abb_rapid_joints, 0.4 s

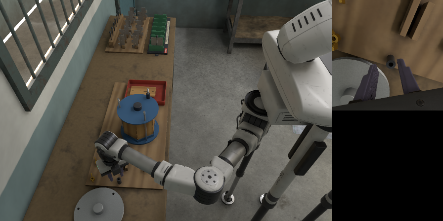R joints -58 95 90 88 85 90 29, 787 138 887, -1 0 -100, -86 -51 0, 33. Torso joints 599. Camera 585 653 1829, 0 -68 -73, -100 -2 1
MoveAbsJ [-58.2,94.7,90.4,88.1,85.2,90.2,29.5], vmax, fine, tool0;
g_MoveTo 33.5;
Set_torso [598.9];

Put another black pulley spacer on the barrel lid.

MoveAbsJ [-59.0,93.9,91.3,89.3,86.0,89.2,29.1], vmax, fine, tool0;
g_MoveTo 33.6;
